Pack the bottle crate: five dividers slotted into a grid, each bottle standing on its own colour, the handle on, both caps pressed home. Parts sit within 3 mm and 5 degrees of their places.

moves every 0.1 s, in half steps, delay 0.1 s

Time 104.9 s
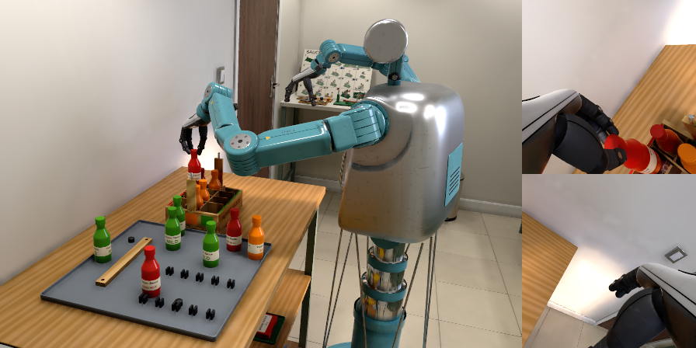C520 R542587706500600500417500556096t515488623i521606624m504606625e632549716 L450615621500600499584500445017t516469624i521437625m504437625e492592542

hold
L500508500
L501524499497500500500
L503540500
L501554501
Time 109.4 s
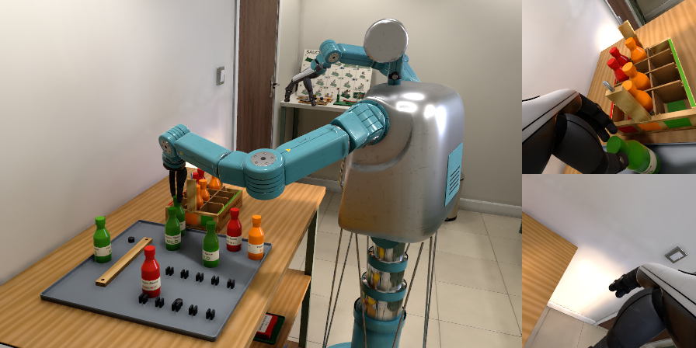C520 R542587706500600500417500556096t515488623i521606624m504606625e632549716 L444635569501600500529499404027t516474624i521431625m504432626e505592503

Lt500496500i500504500m500506500
Lt500496500i500504500m500506500
Lt499501500i500504500m500500499
Li500504500
Li500505500
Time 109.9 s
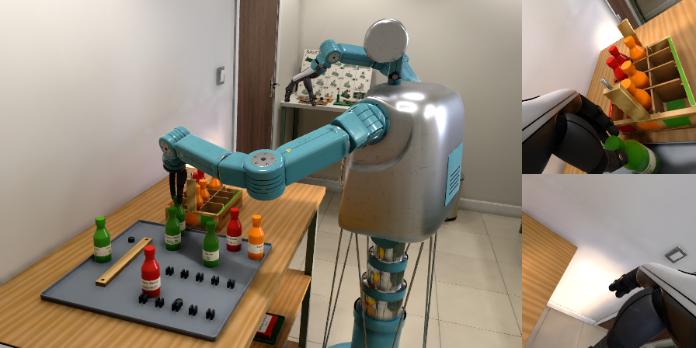C520 R542587706500600500417500556096t515488623i521606624m504606625e632549716 L444635569501600500529500404020t515472625i521437625m504437626e505592503

Lt500493498i500501499m500504499
Lt501487497i499504498m500505499
Lt501488497i499503498
L500496500t501488497i499506498m500505499
L500476500t501487497i500507498m500506498
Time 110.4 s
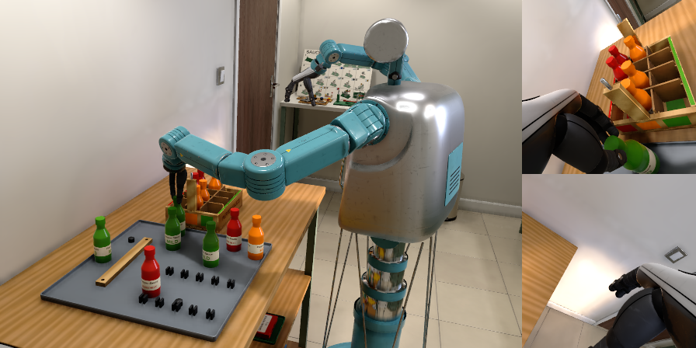C520 R542587706500600500417500556096t515488623i521606624m504606625e632549716 L444636569501600500529499404018t515470624i521438625m504437625e505592503

L499450501
L499422501
L500402500t501487496i500508498
L500392500t501485495i499509497m501507497
L501392501t501483495i499510497m501508497e482466516
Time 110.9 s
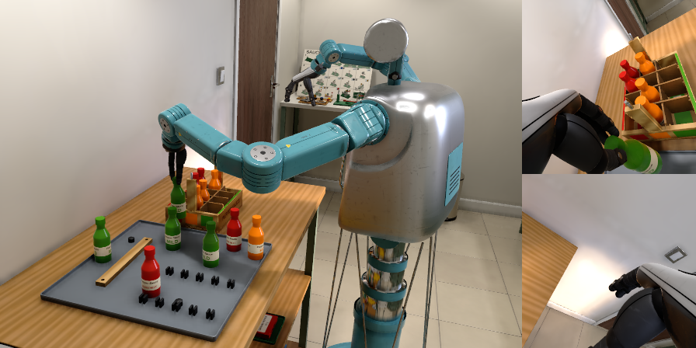C520 R542587706500600500417500556096t515488623i521606624m504606625e632549716 L444618569500600500529500404017t515470624i521438625m503437626e503588504

L503392506500502500500e478464523
L507392513500504500500t501482495
L517398528500508500500
L527408543500512500500
L540432564499518499500
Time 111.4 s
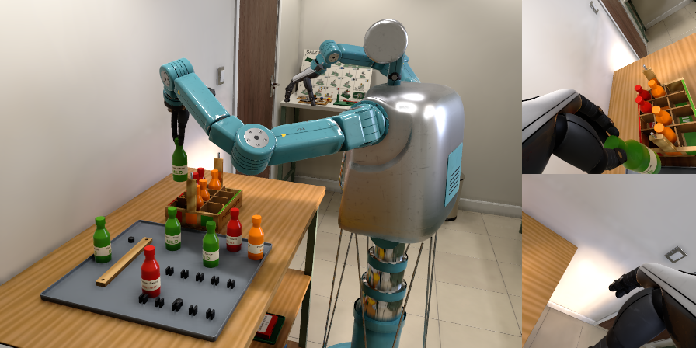C520 R542587706500600500417500556096t515488623i521606624m504606625e631549716 L446590573500600500525500403016t515469625i521438625m504437626e497580511

L548456578499520499500
L554482587500522500500
L556500590500524500500
L558518591500524500500
L556528590500524500500
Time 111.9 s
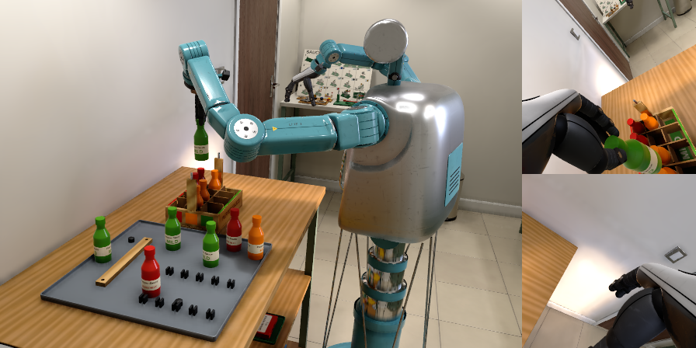C520 R542587706500600500417500556096t515488623i521606624m504606625e631549716 L460583595500600499506499400016t515469625i521438625m504437626e492578525

L555538585500524500500
L554546581500524500500e496518545
L548556575501520499500
L544566568501518499500
L536580556500516500500
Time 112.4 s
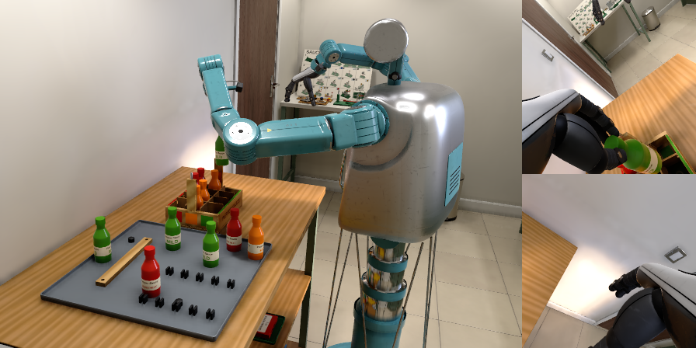C520 R542587706500600500417500556096t515488623i521606624m504606625e631549716 L475597618500600498484498401016t515469625i521438625m504437626e490585539

L528586545500512500500
L517578528501508499500t501483494m501509496
L508564512
L503536503
hold
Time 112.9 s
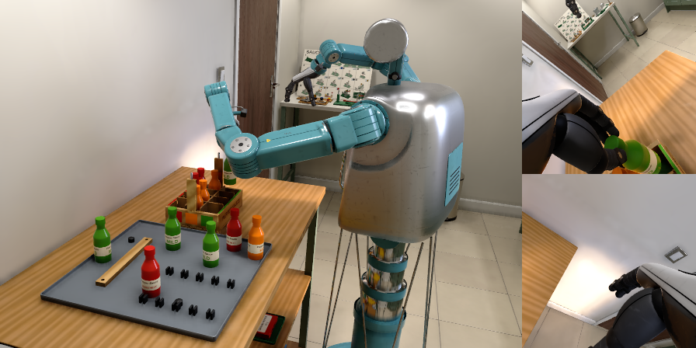C520 R542587706500600500417500556096t515488623i521606624m504606625e632549716 L479615625500600498477499403017t515469624i521438625m504437625e493595541

hold
hold
hold
hold
L499498499
hold
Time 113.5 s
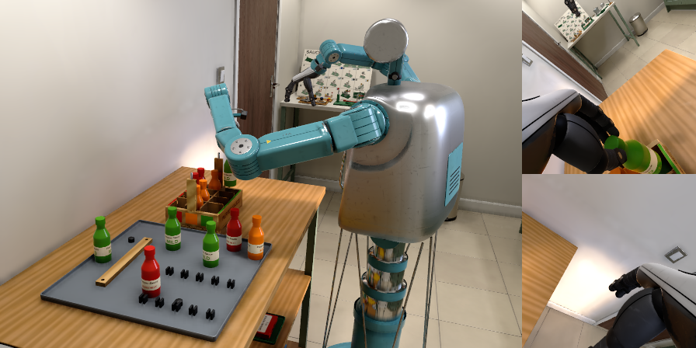C520 R542587706500600500417500556096t515488623i521606624m504606625e632549716 L479615625500600499477499403017t515469624i521438625m504438625e493595541

hold
hold
L500514500500500503500
L499532501503500506500
L499550501
L500560500
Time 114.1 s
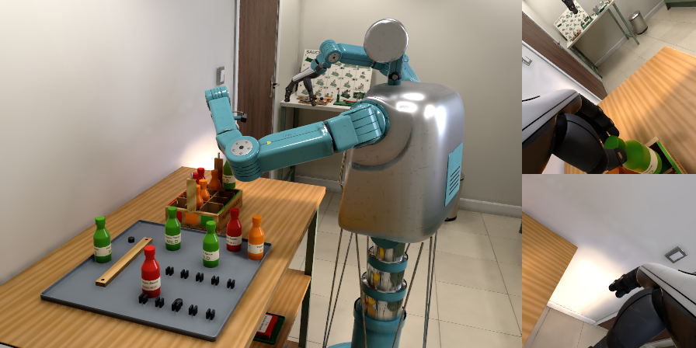C520 R542587706500600500417500556096t515488623i521606624m504606625e632549716 L479618625498600499477499403017t515469624i521438625m504438625e493596540

L500562500
L500560500
L500546500
L500530500t501487497i500508498m500507497
L500516500t500496499i500503499m500502499
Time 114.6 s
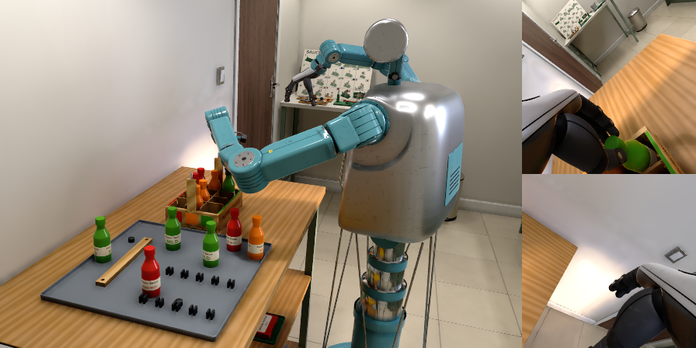C520 R542587706500600500417500556096t515488623i521606624m504606625e632549716 L479633625498600500477499403017t515469624i521438625m504438625e496603538

Lt500501500i500499500m500499500
Lt500501500i500498500m500498500
L500504500t500501500i500497500m500498500
Lt500502500i500497500m500497500
Lt500505500i500494500m500494500
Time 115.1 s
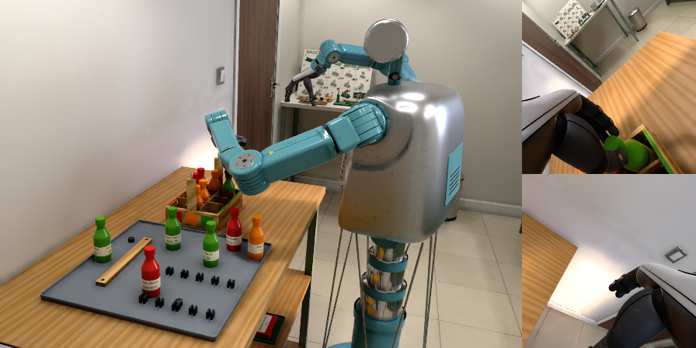C520 R542587706500600500417500556096t515488623i521606624m504606625e632549716 L479635625498600500477499403021t516472625i521436625m504436625e496604538

Lt500506500i500494500m500494500
Lt500504500
hold
L500496500
L500480500
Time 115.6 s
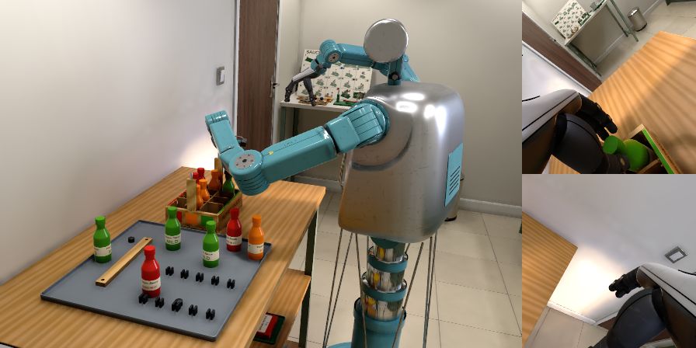C520 R542587706500600500417500556096t515488623i521606624m504606625e632549716 L479636625498600500477499403033t515477625i521430625m504429625e496604538

L499460499t500501500i500498500m500498500
L492436486500496500500
L487420468500492500500m500499500
L475426444500486500500
L466442425500480497500e498464439
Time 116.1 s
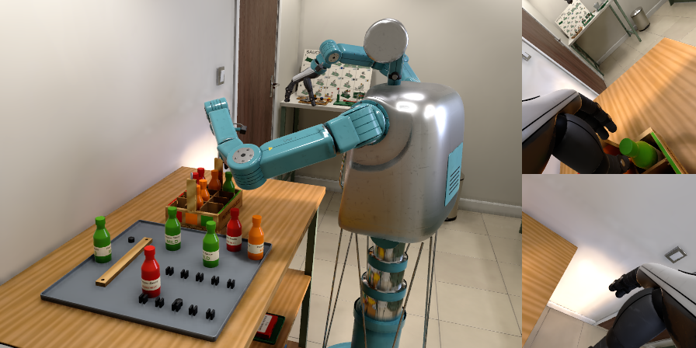C520 R542587706500600500417500556096t515488623i521606624m504606625e632549716 L477621621497600500481499402036t515478625i521428625m504427625e494597534

L459462412500476497500
L457474406500476500500
L457486404500476500500
L455494402499474499500
L455498402499474499500
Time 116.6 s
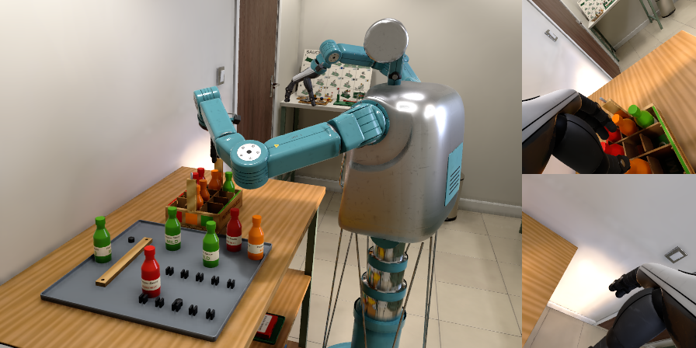C520 R542587706500600500417500556096t515488623i521606624m504606625e632549716 L466613596498600500503500400036t515478625i521428625m504428625e498591513

L455500402499474499500
L455502402500474500500
L455502402500474500500
L455506402500476500500
L455512405501476499500
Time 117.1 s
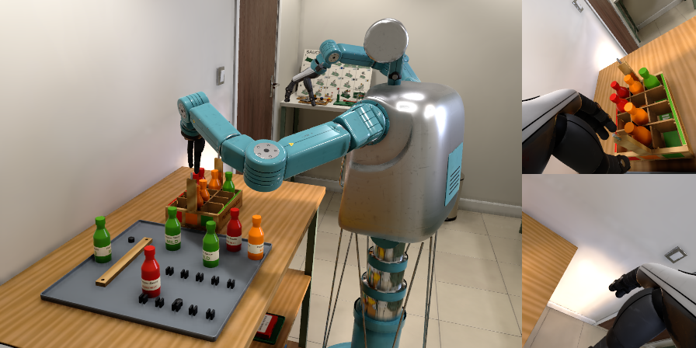C520 R542587706500600500417500556096t515488623i521606624m504606625e632549716 L454613570499600500527500404036t515478625i521428625m504428625e507584497

L457524406500476500500
L461534414499476499500
L472542438499484499500
L483546464500490500500
L493532484
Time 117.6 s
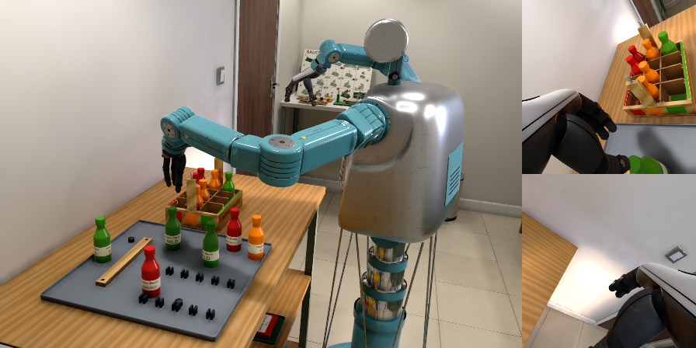C520 R542587706500600500417500556096t515488623i521606624m504606625e632549716 L445620550501600500544500410036t515478625i521428625m504428625e512579490

hold
hold
hold
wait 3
L500502503
hold
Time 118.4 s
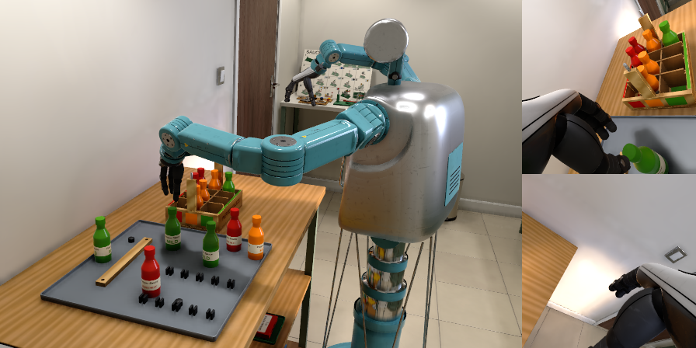C520 R542587706500600500417500556096t515488623i521606624m504606625e632549716 L444624548500600500545500411036t515478625i521428625m504428625e513579489

hold
hold
L500522500
L500544500t500496500i500502500m500503500
L500554500t500494500i500505500m500505500
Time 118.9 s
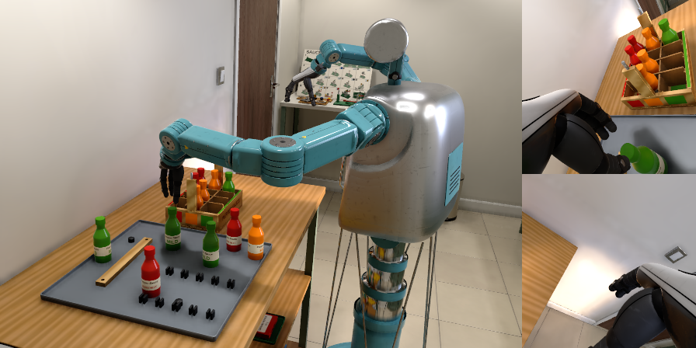C520 R542587706500600500417500556096t515488623i521606624m504606625e632549716 L444627549500600500545500411036t515478625i521428625m504428625e513579489

L500548500t500494500m500505500
L500530500499500501500t500495500i500505500m500505500
L500512500t500495500i500505500m500505500
Lt500495500i500505500m500505500
Lt500498500i500505500m500505500
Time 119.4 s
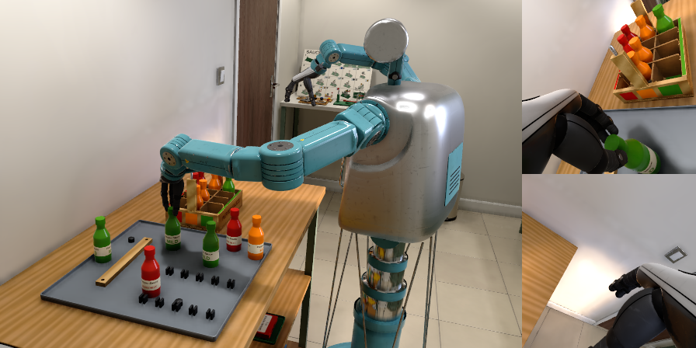C520 R542587706500600500417500556096t515488623i521606624m504606625e632549716 L444636549500600499545500411021t515471625i521435625m504435626e513582490

Lt500498499i500501500m500501499
Lt500491497i499504498m500502498
Lt501483495i499508497m500504498
Lt502480494i499511497m500506498
hold
Li499511496m501507497
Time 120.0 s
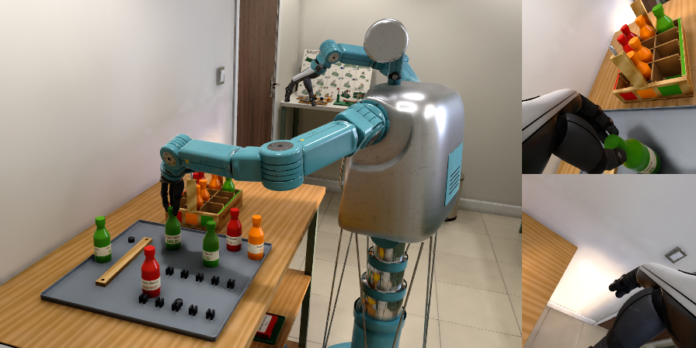C520 R542587706500600500417500556096t515488623i521606624m504606625e632549716 L444636549500600499545500411017t515468624i521436625m504436625e513582490

L500496500t501483494
L500476500t501488496i500508497m501505498
L501450501
L501424504
L504406507t501487496
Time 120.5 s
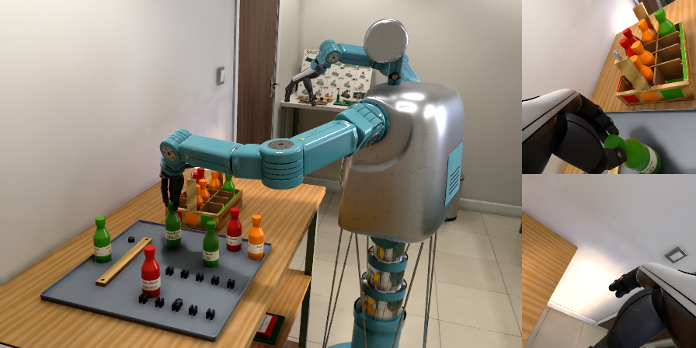C520 R542587706500600500417500556096t515488623i521606624m504606625e632549716 L444631549500600499545500411017t516469624i521437625m504436625e513580489

L507396513t501485495i499509497m500506498
L511396520500498500500t501483495i499510497
L513400529t501482494i499511497m500507498e481500521
L517402539500496500500e472498529
L524410552
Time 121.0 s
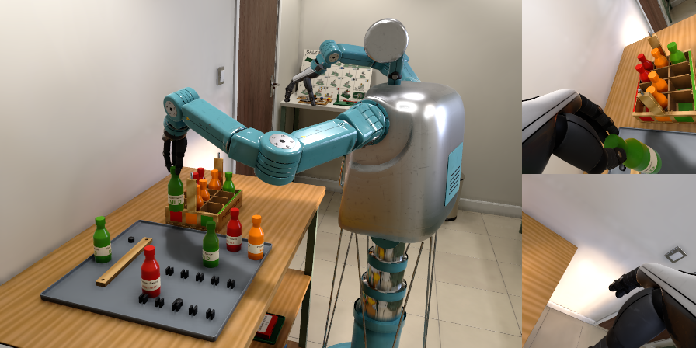C520 R542587706500600500417500556096t515488623i521606624m504606625e632549716 L446605553499600500546500411017t516468624i521436625m504436625e510578492

L530422562501496499500
L536438573501494499500
L541454582500492500500
L545472592500492500500
L546488596500494500500
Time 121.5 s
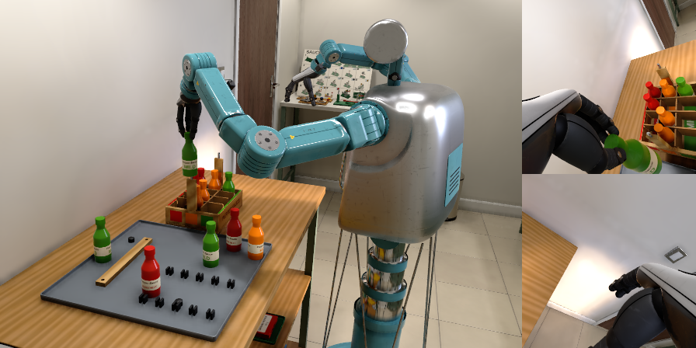C520 R542587706500600500417500556096t515488623i521606624m504606625e631549716 L454586570500600500551500414017t515468624i521437625m504436626e501579504

L546502596500494500500
L546512594500494500500
L545526592503494500500
L544538588503494500500
L538556579500494500500
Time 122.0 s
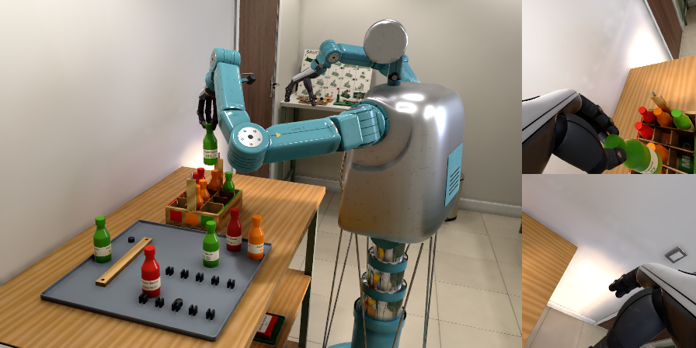C520 R542587706500600500417500556096t515488623i521606624m504606625e631549716 L466587596500600500556500417017t515468624i521437625m504436626e494582519

L533570568500494500500
L525584550
L519590535500498500500
L511582517
L504564507
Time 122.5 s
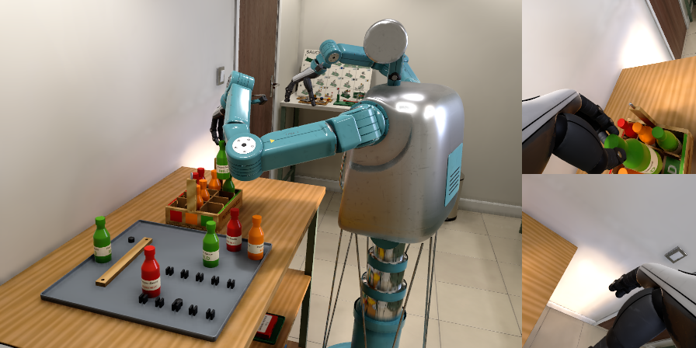C520 R542587706500600500417500556096t515488623i521606624m504606625e631549716 L475609612500600499560500420017t516468624i521437625m504436626e494593527

L501534501
L500510500
hold
hold
L501516499503500503500
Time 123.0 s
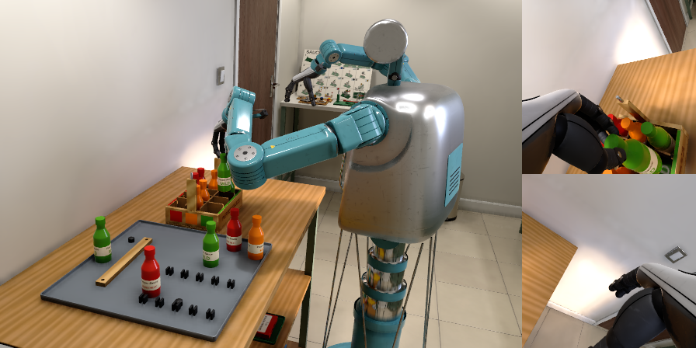C520 R542587706500600500417500556096t515488623i521606624m504606625e632549716 L475615613500600500560500420017t515468624i521437625m504436626e495595526

L501532499503500506500
L503548500
L501558501
L500564500
L500560500e513516488
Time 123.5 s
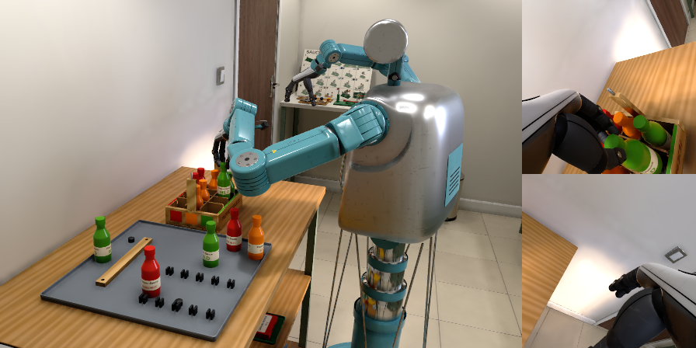C520 R542587706500600500417500556096t515488623i521606624m504606625e632549716 L475626613497600501560502420017t516468624i521437625m504436626e498601523

L500546500
L500532500t500487496i499508497m500506497
L500518500t500496499i500503499m500502499
Lt500501500i500499500m500499500
Lt500501500m500498500
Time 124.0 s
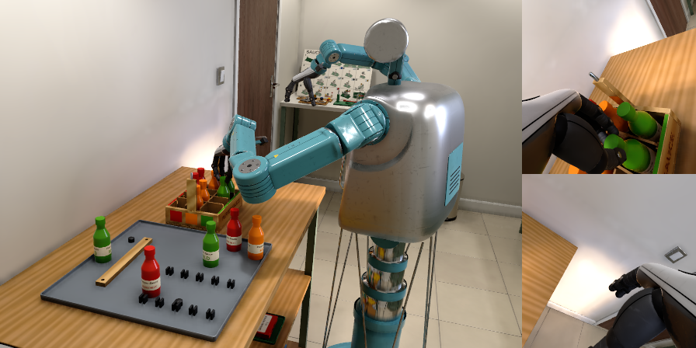C520 R542587706500600500417500556096t515488623i521606624m504606625e632549716 L475635613497600501560503420017t515469624i521436625m503436625e499603522

Lt500501500i500498500m500498500
Lt500502500i500497500m500497500
Lt500506500i500494500m500495500
Lt500507500i500494500m500495500
Lt500505500i500497500
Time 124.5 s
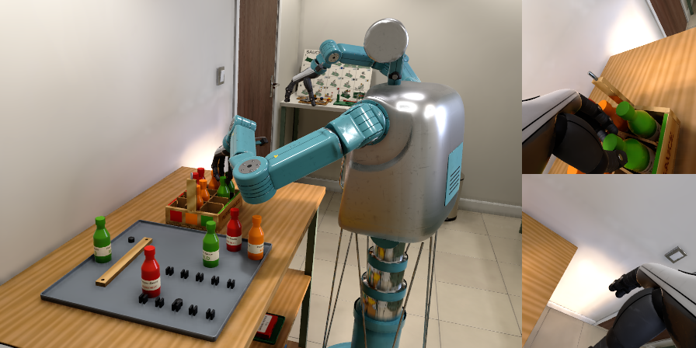C520 R542587706500600500417500556096t515488623i521606624m504606625e632549716 L475636613497600501560502420025t515472624i521432625m503432625e499603522

L500496500m501499500
L500480500
L500462494t500502500i500499500m500499500
L505446470500510500500
L511442441500522500500
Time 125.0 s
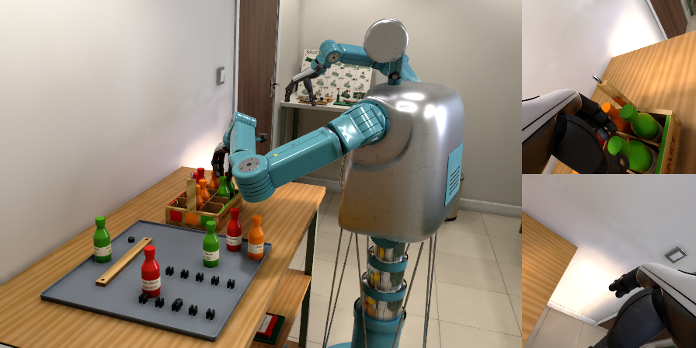C520 R542587706500600500417500556096t515488623i521606624m504606625e632549716 L475630612497600501559502419034t515478624i521429625m504429625e499599520

L516456420499532499500m500499500
L517476410500536497500
L519490406500538497500
L518498404499538499500
L518502404497538497500
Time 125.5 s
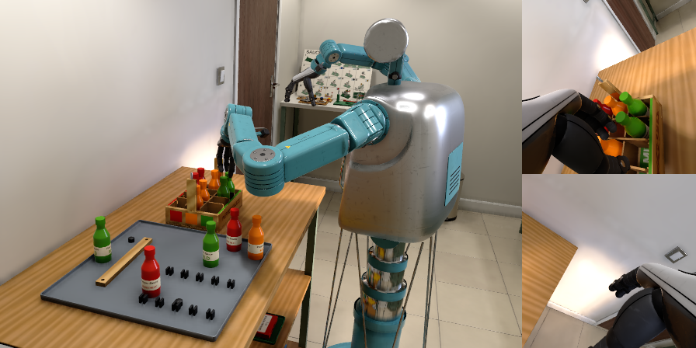C520 R542587706500600500417500556096t515488623i521606624m504606625e632549716 L479622592498600501536502407036t515479624i522428625m504428625e505588500

L518504404499538496500
L518506404500538497500
L516506406499538499500
L516506406499538499500
L516506409499536499500e543450479
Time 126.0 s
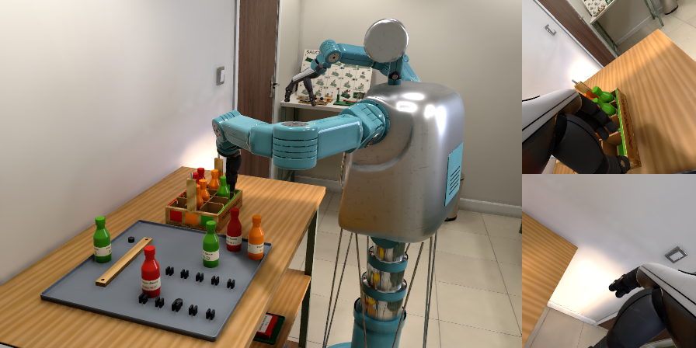C520 R542587706500600500417500556096t515488623i521606624m504606625e632549716 L484623565499600500498500400036t515479624i522428625m504428625e523563482

L513504423499530499500
L511504441499524499500
L507502466499514499500
hold
hold
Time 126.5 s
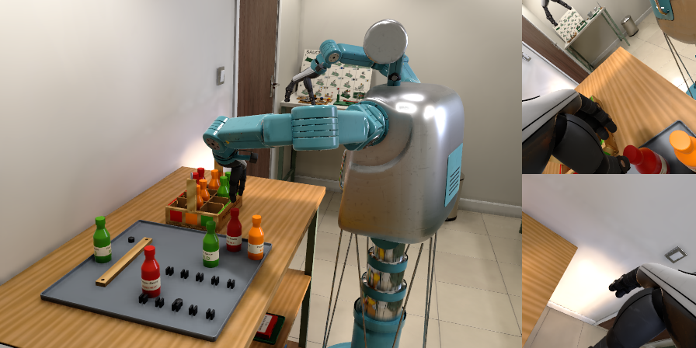C520 R542587706500600500417500556096t515488623i521606624m504606625e631550716 L487624550499600500478500403036t515479624i522428625m504428625e528558479

hold
hold
hold
L499502499
hold
hold
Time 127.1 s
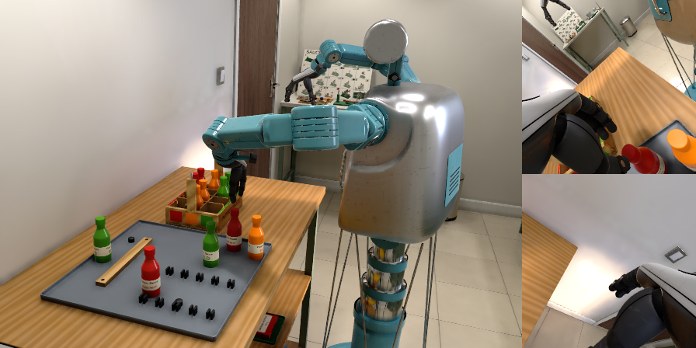C520 R542587706500600500417500556096t515488623i521606624m504606625e631550716 L487624549500600500477500403036t515479624i522428625m504428625e528558479

hold
L500522500
L499544501t500497500i500502500m500503500
L499554501t500495500i500504500m500505500
L500550500t500495500i500504500m500505500
L500530500t500496500i500504500m500505500
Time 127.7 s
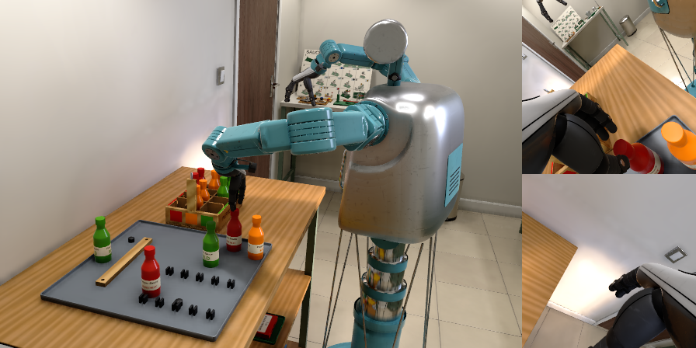C520 R542587706500600500417500556096t515488623i521606624m504606625e631550716 L487632549500600500477500403032t515476624i521430625m504430626e526561480

L501510501500500500500t500496500i500504500m500505500
Lt500496500i500504500m500505500
Lt500496500i500504500m500506500
Lt500501500i500505500m500501500
Li500505500
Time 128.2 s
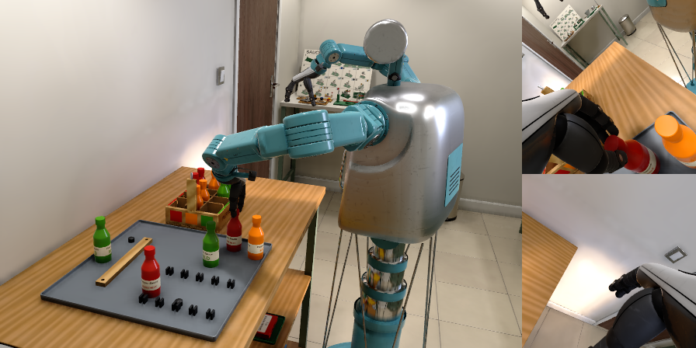C520 R542587706500600500417500556096t515488623i521606624m504606625e631550716 L487636550500600500477500403020t515471625i521436625m504436626e525562480

Lt500498499i499500500m500502499
Lt501489498i499503499m500505499
Lt501484496i499506498m500506498
Li500507497
L500496500i500508497m501507497
